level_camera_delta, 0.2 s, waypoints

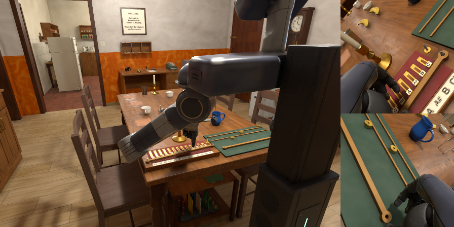R 666 561 1098, 0 100 0, -80 0 60, 19, tips 15 23 124, 15 71 126, 6 43 74, -10 40 66, -21 39 60. L 114 520 905, 0 100 -1, -1 -1 -100, 19, tips 15 -23 124, 15 -71 125, 7 -44 74, -10 -40 66, -21 -39 60. Base. Camera 1375, -1 36 93, 100 1 0

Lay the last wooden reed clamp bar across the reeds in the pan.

R500500500500500500501t500501500i500500500m500500500r500501500l500500499 L561501521500499500499t500500500i500500500m500500500r500500500l500500500 B500500500
